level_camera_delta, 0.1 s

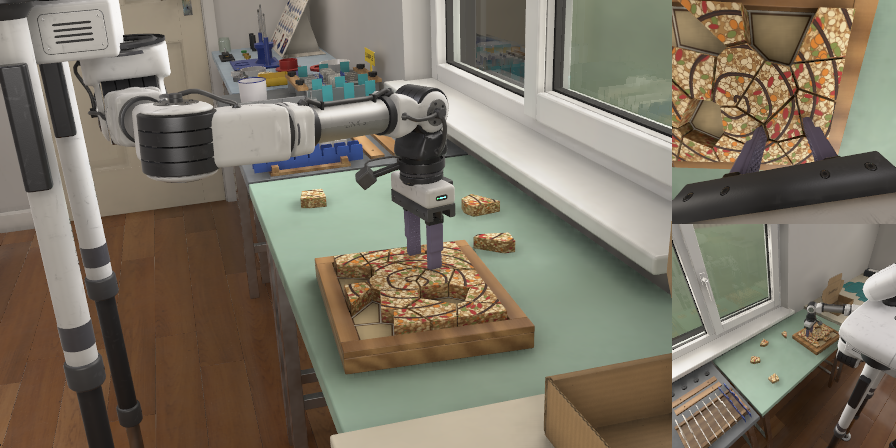R 101 483 1084, 0 100 0, -40 0 91, 52. Base. Camera 542, -3 37 93, 100 7 0

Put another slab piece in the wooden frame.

R501492502501500500500
